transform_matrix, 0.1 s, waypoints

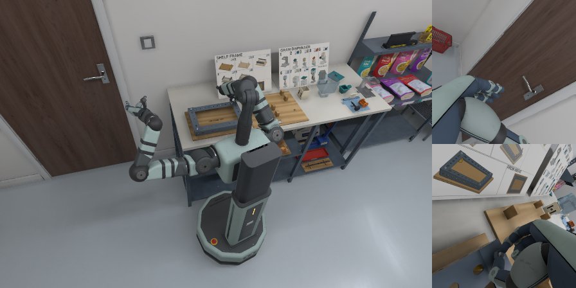R 518 -245 887, -1 1 -100, 17 -98 -1, 2, tips 14 29 90, 16 50 93, 5 37 58, -8 34 53. L 463 396 1181, 93 -38 -5, -34 -88 34, 81, tips 13 10 103, 18 -89 104, 3 -89 105, -11 -90 102. Base. Camera -610 530 2081, 55 -32 -77, -46 -89 4
right matrix: 0.985 0.173 -0.008 0.518 0.173 -0.985 0.009 -0.245 -0.006 -0.010 -1.000 0.887; gripper: 0.002; thumb: 0.014 0.029 0.090; index: 0.016 0.050 0.093; middle: 0.005 0.037 0.058; ring: -0.008 0.034 0.053
left matrix: 0.167 -0.341 0.925 0.463 0.295 -0.878 -0.377 0.396 0.941 0.336 -0.046 1.181; gripper: 0.081; thumb: 0.013 0.010 0.103; index: 0.018 -0.089 0.104; middle: 0.003 -0.089 0.105; ring: -0.011 -0.090 0.102
base: 0.000 0.000 0.000

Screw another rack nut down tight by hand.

right matrix: 0.985 0.170 -0.006 0.518 0.170 -0.985 0.009 -0.244 -0.004 -0.009 -1.000 0.887; gripper: 0.000; thumb: 0.017 0.031 0.088; index: 0.016 0.046 0.091; middle: 0.005 0.037 0.057; ring: -0.008 0.034 0.052
left matrix: 0.171 -0.352 0.920 0.463 0.294 -0.873 -0.388 0.396 0.940 0.337 -0.046 1.181
